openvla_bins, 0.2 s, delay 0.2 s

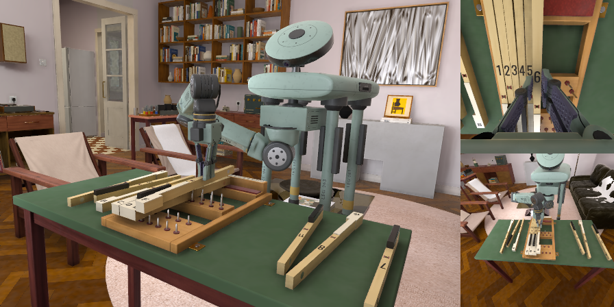R -73 55 963, -1 98 22, 84 12 -52, 14. Base. Camera 1229, 4 -98 -18

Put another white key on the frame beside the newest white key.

128 136 129 128 130 128 1 128 128 128
